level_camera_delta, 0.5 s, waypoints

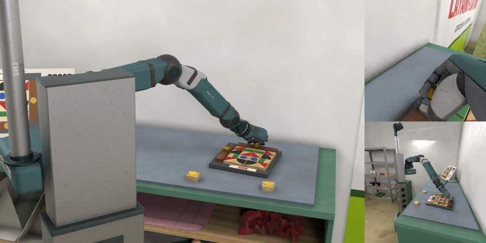R 306 773 1945, 4 79 62, 100 -1 -5, 0, tips 20 42 107, 19 51 109, 6 45 65. Base. Camera 821, 1 33 94, 100 -2 0

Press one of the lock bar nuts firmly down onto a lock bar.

R498504494520512499500t500514490i503486488m500500501 B500500499
